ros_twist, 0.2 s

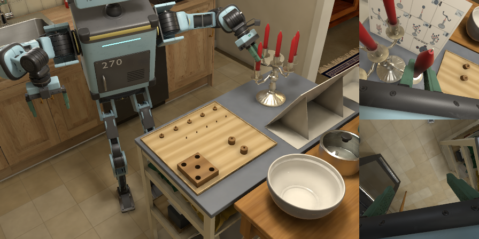R 378 -346 290, 0 0 -100, 0 100 0, 110. L 361 567 279, 61 36 -71, 50 -87 -1, 19. Base. Camera 1551 -259 1077, -73 26 -63, 37 93 -4

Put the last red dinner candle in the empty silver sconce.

right_twist: {linear: {x: 0.000, y: 0.000, z: 0.000}, angular: {x: 0.00, y: 0.00, z: 0.00}}
right_gripper: {position: 0.110}
left_twist: {linear: {x: 0.001, y: 0.000, z: -0.025}, angular: {x: 0.00, y: 0.00, z: 0.00}}
left_gripper: {position: 0.000}
cmd_vel: {linear: {x: 0.000, y: 0.000}, angular: {z: 0.00}}
